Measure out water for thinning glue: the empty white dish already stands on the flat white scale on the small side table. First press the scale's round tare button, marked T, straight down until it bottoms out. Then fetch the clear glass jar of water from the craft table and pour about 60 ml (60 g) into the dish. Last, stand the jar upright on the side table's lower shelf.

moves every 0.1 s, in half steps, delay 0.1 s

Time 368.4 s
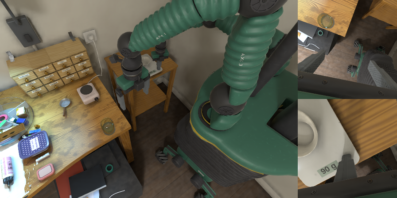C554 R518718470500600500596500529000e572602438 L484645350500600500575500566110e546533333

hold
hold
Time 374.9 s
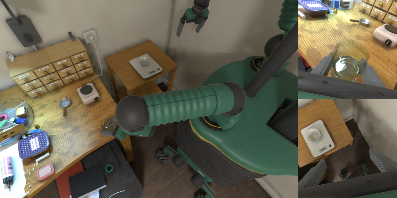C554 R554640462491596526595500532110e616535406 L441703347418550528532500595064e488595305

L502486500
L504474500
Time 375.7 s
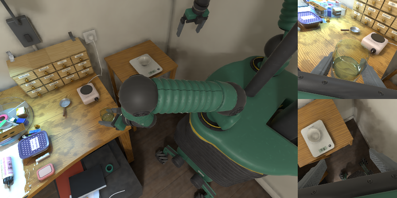C554 R554640462491596526595500532110e616535406 L444686359421550535540500592064e492578309

L532486610502524500500
L532488612502526500500
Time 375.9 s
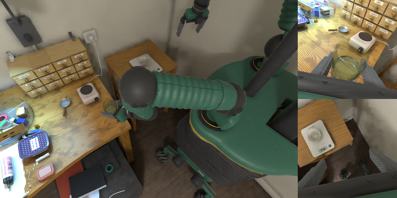C554 R554640462491596526595500532110e616535406 L447685370424550541548500588064e491578315

L532488610500526502500
L534488610500524502500
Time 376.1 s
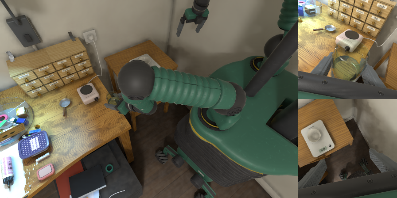C554 R554640462491596526595500532110e616535406 L449684379427550547554500584064e491578318

L534490610500524500500e495504550
L534490610500524500500e497504548
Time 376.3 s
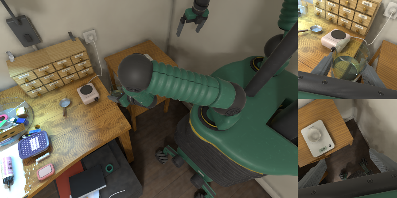C554 R554640462491596526595500532110e616535406 L453684394432550554563500578064e490578327

L534490610498526502500e500506552
L533492608498524504500
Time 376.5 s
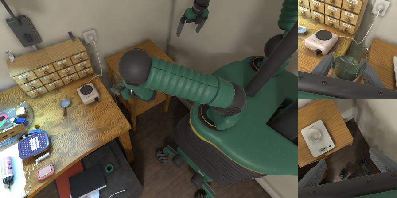C554 R554640462491596526595500532110e616535406 L455683403436550559568501573064e490578329

L531494606496524504500
L531496604494524506500
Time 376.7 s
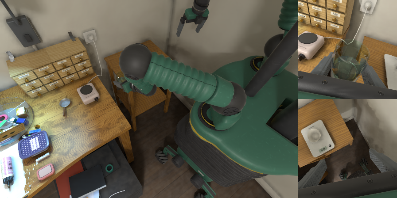C554 R554640462491596526595500532110e616535406 L459683418442549565576503565064e490580339

L531498604495524508500
L531502604493524513500
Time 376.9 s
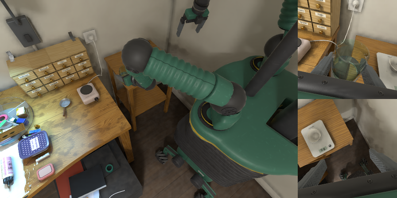C554 R554640462491596526595500532110e616535405 L462683429447549569581507558064e491581346

L531504602491524515500
L529504600491524515500e516522563
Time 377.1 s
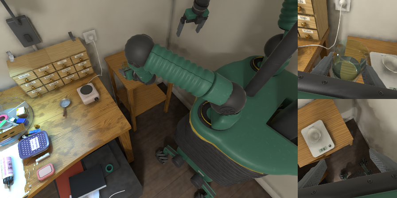C554 R554640462491596526595500532110e616535405 L465684441450548572585513550064e493583354

L529506598491524517500e520524563
L529506598489524517500e524524564
